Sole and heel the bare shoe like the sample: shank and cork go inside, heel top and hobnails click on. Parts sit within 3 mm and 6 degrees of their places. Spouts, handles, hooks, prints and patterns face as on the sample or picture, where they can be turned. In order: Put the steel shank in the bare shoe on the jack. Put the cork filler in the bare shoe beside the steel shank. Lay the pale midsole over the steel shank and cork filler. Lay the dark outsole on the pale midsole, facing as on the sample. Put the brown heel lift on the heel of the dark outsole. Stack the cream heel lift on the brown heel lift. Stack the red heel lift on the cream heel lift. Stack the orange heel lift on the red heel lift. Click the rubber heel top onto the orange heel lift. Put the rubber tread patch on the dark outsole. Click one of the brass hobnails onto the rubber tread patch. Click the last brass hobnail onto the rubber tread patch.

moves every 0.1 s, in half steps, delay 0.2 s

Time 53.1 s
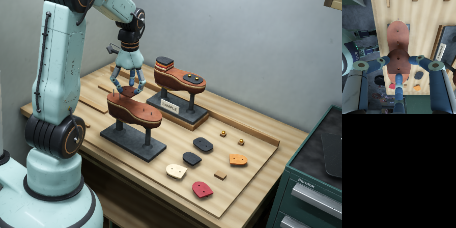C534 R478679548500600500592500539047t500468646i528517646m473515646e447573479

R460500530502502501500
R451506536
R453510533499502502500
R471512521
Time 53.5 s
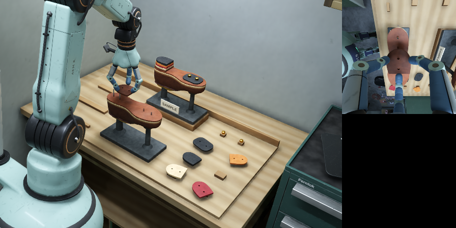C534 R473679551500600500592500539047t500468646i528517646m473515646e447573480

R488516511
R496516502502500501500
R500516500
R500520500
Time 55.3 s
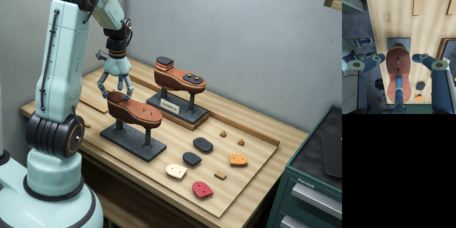C534 R466690556499600500592501538076t500453647i540523647m460523647e449576489

R501496498
R507470493
R520446482
R546442454500498500500
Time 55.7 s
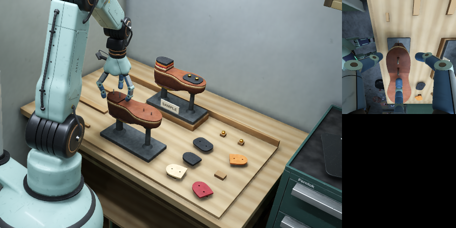C534 R467687555499600500592501538080t500452647i542524647m458524647e449575487

R573454429500496500500
R587476417498494499500
R592494413498492499500
R592510413498492499500
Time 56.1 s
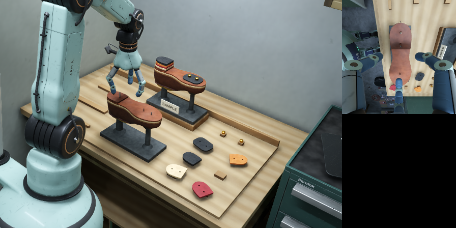C534 R481678542499600501591501541080t500452647i542524647m458524647e446572475

R593524411498492499500
R589538413498492499500
R587550417498492499500
R581562422497492498500
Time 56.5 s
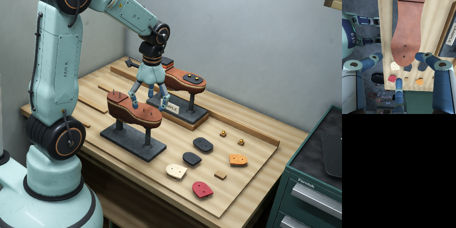C534 R501682523499600501589501546080t500452647i542524647m458524647e447572475

R576576426497492498500
R565592438498492499500
R551606450499494497500
R533618467499494497500
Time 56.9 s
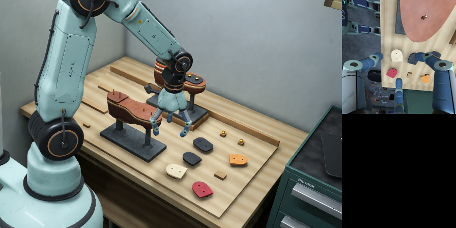C534 R517698508499600501586501551080t500452647i542524647m458524647e461576481

R518622481499494497500
R507602493
R502574497
R498540499500498500500
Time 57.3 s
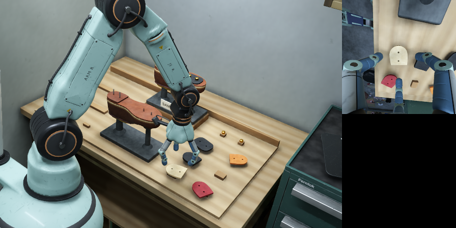C534 R523722503500600500584500554080t500452647i542524647m458524647e479586488

R498514499
hold
hold
R500516500t500506500i495497500m505497500
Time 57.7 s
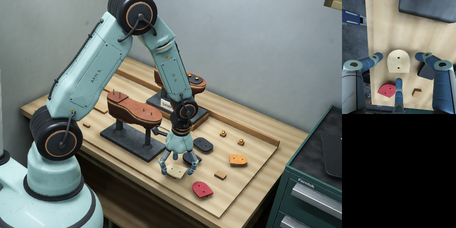C534 R522727503500600500584500555080t500451647i542524647m458524647e483588490

R500530500500502500500t500512500i490494500m510494500
R500522500t500512500i490494500m510494500
Rt500504500i497498500m503498500
R500500500t500505499i494496499m506496499
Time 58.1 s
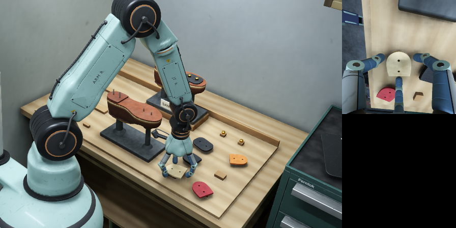C534 R522731503500600500584500554066t500459647i536521647m464521647e485590491

Rt500508497i490495497m510494497
Rt500508498
R500498500t500508498i491495498
R500484500
R500466500i492494498
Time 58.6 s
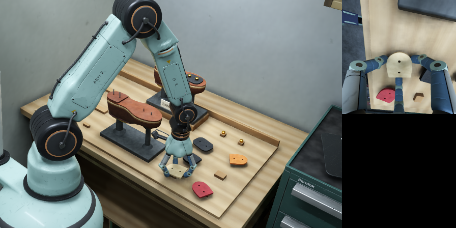C534 R523731503500600500584500554057t500464646i532519646m468518646e486591491

R500440500
R499414502
R493396507498502499500
R483390515498504499500
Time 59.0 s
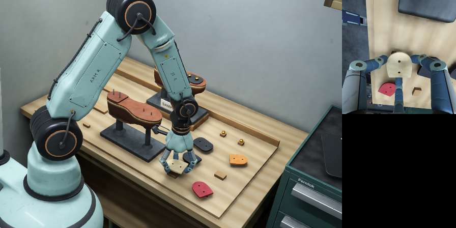C534 R523721503500600500584500554057t500464646i532519646m468518646e477584487

R468394529500506500500
R456402540499508502500
R443414551499508502500
R434428561500508500500
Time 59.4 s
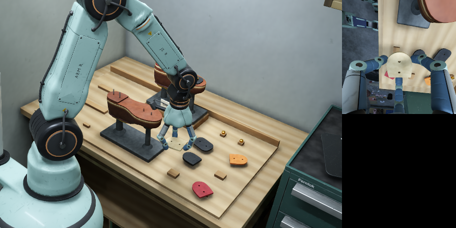C534 R517698508501600500586499551057t500464646i532519646m468518646e457575480

R426440568502508501500
R421450572501508503500
R416464576501508503500
R415474577502508501500
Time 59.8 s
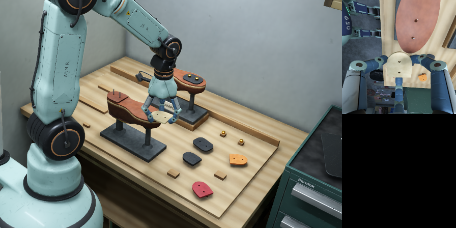C534 R502683521501600500589499546057t500464646i532519646m468518646e446572474

R412486578502508501500
R415498577502506501500
R432512563501504503500
R454522541
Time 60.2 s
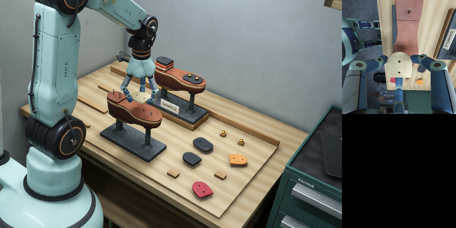C534 R483677537501600500591499541057t500464646i532519646m468518646e445572473

R475518522
hold
R499502502502502501500
R500502500
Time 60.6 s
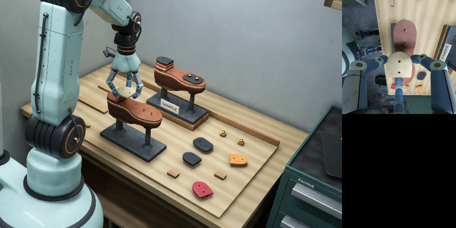C534 R475680544500600499592500539057t500464646i532519646m468518646e446572477

hold
R498500503
R485500519
R471500536502498501500
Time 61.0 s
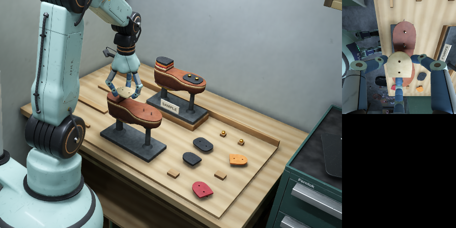C534 R475681545500600500592500539057t500464646i532519646m468518646e446572477

R463506547
R464512545502500501500
R476516532
R487518515
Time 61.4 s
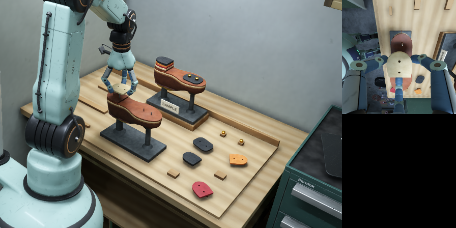C534 R468682552500600500592500539057t500464646i532519646m468518646e447574482

R495518504
R499516502502500501500
R500518500
R500522500
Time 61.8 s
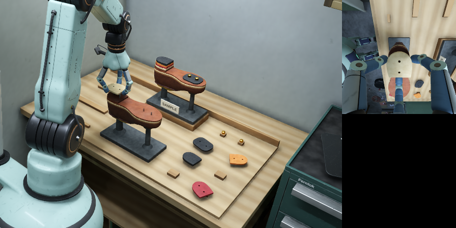C534 R466685556499600501592500539057t500464646i532519646m468518646e448575486

R500526500
R500526500
R500516500
hold
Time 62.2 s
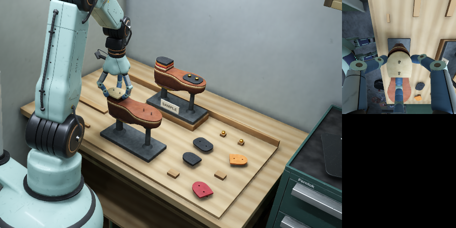C534 R466690556499600501592501539057t500464646i532519646m468518646e449576488

hold
Rt500505499i493496498m506497499
Rt500502500i498498500m502499500
Rt500499500i501500500m499501500
Rt500497500i503501500m497502500
Rt500495500i504502500m495502500
Rt500488500i510506500m490506501
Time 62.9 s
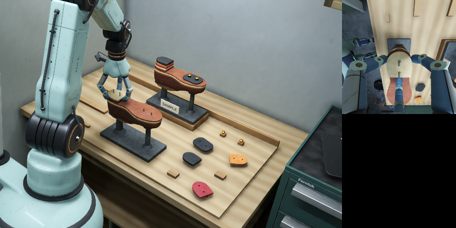C534 R466691556499600501592501539060t500462646i534519647m468519646e449576489

Rt500490500i508505500m488507501
Rt500494500i505503500m487507501
Rm489506501
Rm491505500
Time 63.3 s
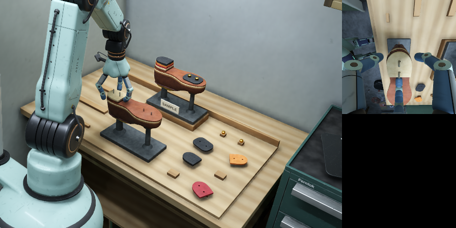C534 R466691556499600501592500539078t500452646i542524647m461523646e449576489

R502498497m491505500
R506474495m491506501
R514446487500502500500m499501500
R538438463500504500500m505497500
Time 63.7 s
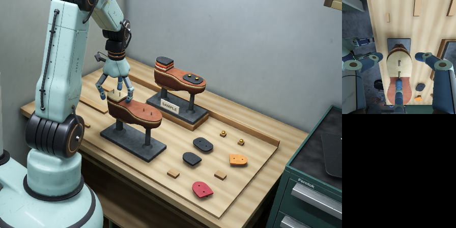C534 R466689555499600501592500539085t500452647i542524647m452527646e449575487

R564446439500508500500m506496500
R579466424500510500500m505497500
R586486418497512501500
R587504417497512501500
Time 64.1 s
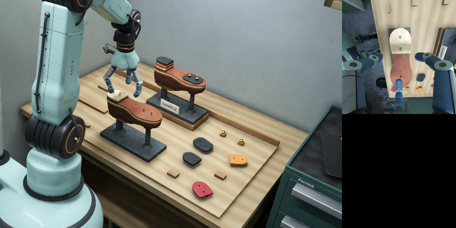C534 R478678544499600502594500534081t500452647i542524647m457525646e446572475

R588516415498514499500
R588524415497514498500
R587530417497514498500
R586536418498516499500
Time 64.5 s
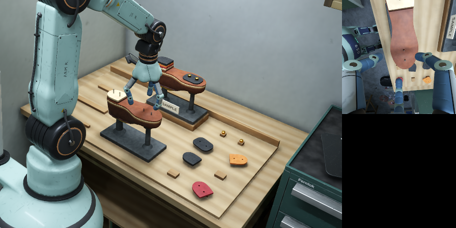C534 R497680526498600501597501525080t500452647i542524647m458524646e446572474

R584542417498516499500
R583548419497516498500
R581554422498514496500
R578562425498514496500
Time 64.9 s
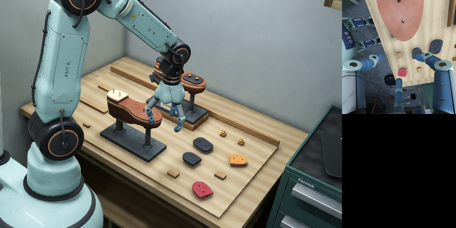C534 R516689508499600501599501513080t500452647i542524647m458524646e454574478

R576566426498514499500
R572574431498514499500
R569582436498512499500
R557592445498510499500
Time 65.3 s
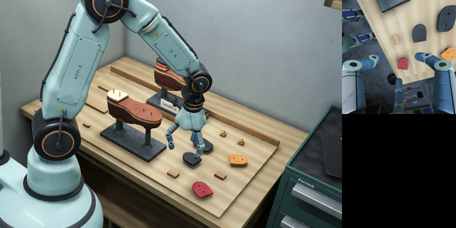C534 R532703493499600501600501503080t500452647i542524647m458524646e472580480

R545598456499510497500
R528588473499508497500
R514568487
R503538495
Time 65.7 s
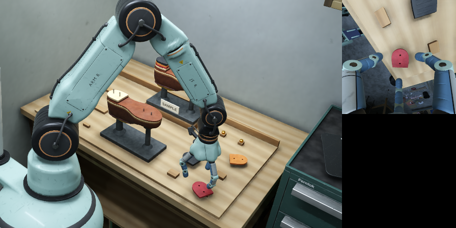C534 R542722483499600501600501496080t500452647i542524647m458524646e490590480

R501514498
R500502500498500499500
hold
hold
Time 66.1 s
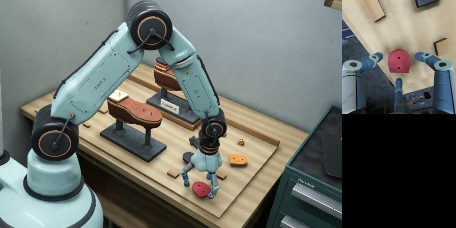C534 R543727482500600500600500495080t500452647i542524647m458524646e494593480

R500516500t500506500i495497500m505497500
R501528498t500512500i490494500m510494500
R501522498t500512500i490494500m510494500
Rt500511500i490494500m510494500
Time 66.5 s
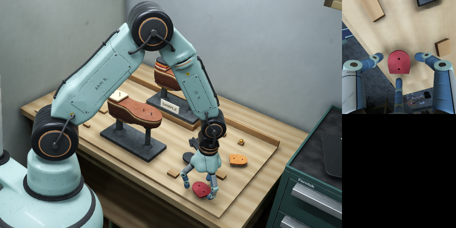C534 R543730482500600500600500495071t500457647i538522647m462522646e496595481

Rt500503499i495497499m505497499
Rt500506498i492495498m508495498
Rt500506498i491495497
R502498501i492496498
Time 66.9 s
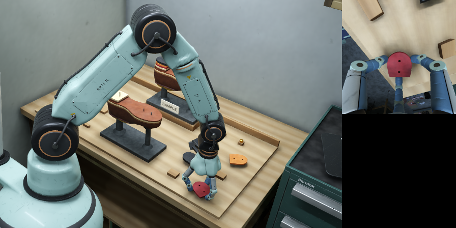C534 R543731482500600500600500495056t500464646i532518647m468518646e496595481

R499484502m507497498
R498464503i493495498
R486436513500498500500
R473416525500494500500
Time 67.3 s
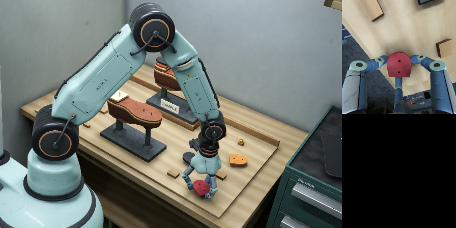C534 R543727483500600500600500495055t500465646i531518646m469518646e494593481

R456410540500490500500
R443414551500488500500
R435420562499486502500
R429428568501484503500
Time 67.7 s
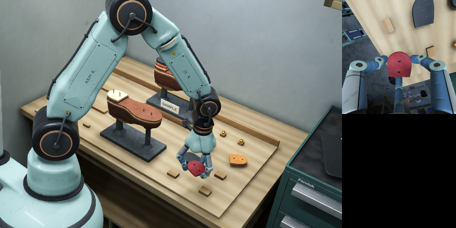C534 R534708491501600500600499502055t500464646i532518646m469518646e476582481

R425434570502482501500
R422440570502482501500
R420444574499482502500
R421450576499482502500
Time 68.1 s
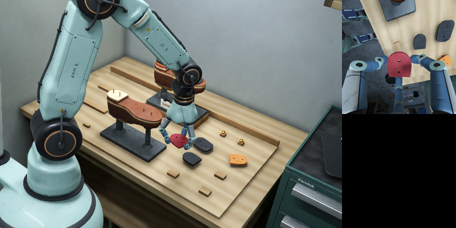C534 R520695504501600500599499513055t500464646i532518646m469518646e461576480

R419454578501482503500
R417458579502484501500
R415462580502484501500
R414468582501484503500
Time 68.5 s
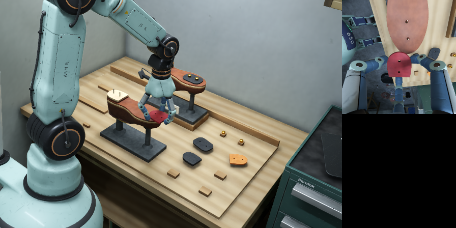C534 R500683522501600499596499527055t500464646i532518646m469518646e446572474

R413476583502486504500
R417486579503488502500
R434506561502492501500
R454520541
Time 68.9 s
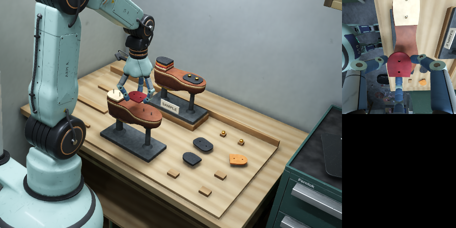C534 R481678539501600500593499537055t500464646i532518646m469518646e445572473

R477518523501498503500
hold
hold
hold
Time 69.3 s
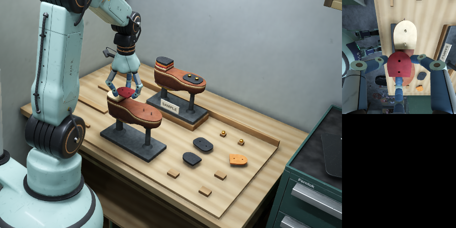C534 R475681544500600500592500539055t500465646i532518646m469518646e446572477

R484502523
R467502545500498500500
R459510552
R463516547502498501500
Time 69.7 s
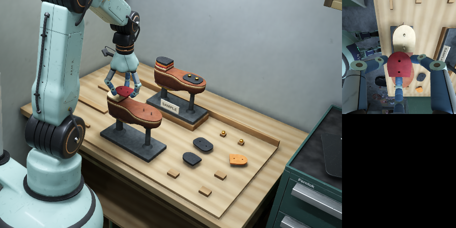C534 R471681549500600500592500540055t500465646i532518646m469518646e447573479

R477518530
R490518510
R499516502
R501518498
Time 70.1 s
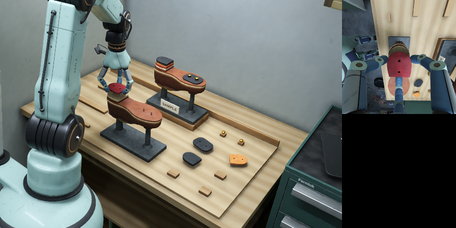C534 R466685556500600500591500540055t500465646i532518646m469518646e448575485

R501524498
R500526500
R500516500
R500506500
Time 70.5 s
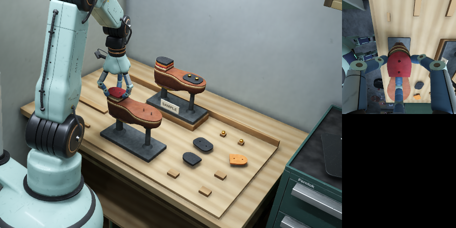C534 R466689555500600500591500540055t500465646i532518646m469518646e449575488

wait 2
Rt500503499i496497499m503498499
Rt500500501i500500501m500500501
Rt500498500i502501500m498501500
Rt500496500i504502500m496502500
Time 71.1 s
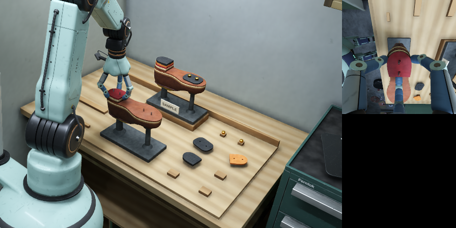C534 R466690555499600500591500540056t500464646i532518646m469518646e449575488

Rt500490500i508505500m491505500
Rt500489500i509505500m492505500
Rt500493500i505503500
hold
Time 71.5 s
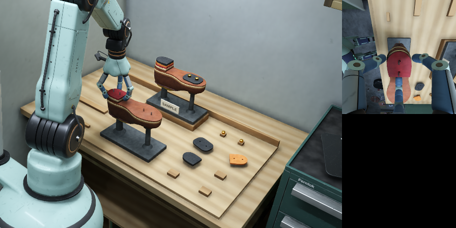C534 R466690556500600500592500540073t500455647i539522647m462522646e449576488

hold
hold
R507486497
R518462495500502500500
R545452487500504500500
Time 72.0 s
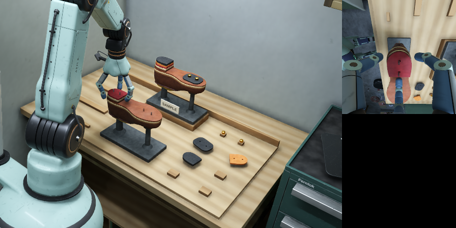C534 R467689555500600500591500540078t500453646i541523647m460523646e449575487

R583460475500506500500
R610478467499510502500
R620494464498512499500
R623506463498514499500
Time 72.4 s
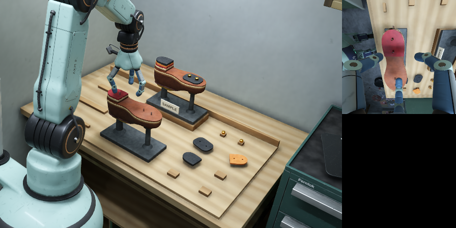C534 R483681551499600500593501536078t500453646i541523647m460523646e450574484

R624514461498514499500
R621520462499516497500
R621526462499516497500
R620530464499516497500
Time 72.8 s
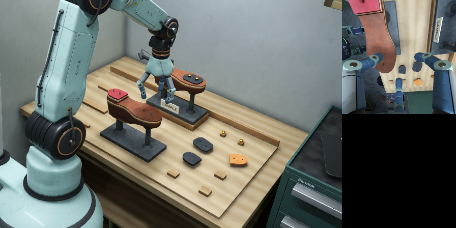C534 R509683543499600500597501526078t500453646i541523647m460523646e459577488

R622534465499518497500
R619540465499518497500
R617546464498516499500
R613550466498516499500
